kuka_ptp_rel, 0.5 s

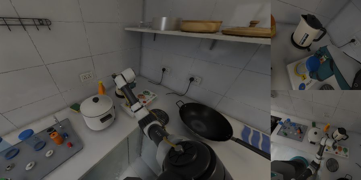R joints 40 28 86 0 -98 40, 549 -487 1003, 1 2 -100, 62 -78 -1, 50, tips 14 14 124, 24 79 125, 6 79 125, -10 43 56, -22 41 51. Torso joints 347. Base. Head -45 34. Camera 72 -68 1465, 57 -59 -58, -71 -71 2

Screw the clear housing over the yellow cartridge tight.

PTP_REL {A1 14.32, A2 -8.10, A3 -26.90, A4 -22.35, A5 -10.09, A6 35.88}
GRIP(34.8)
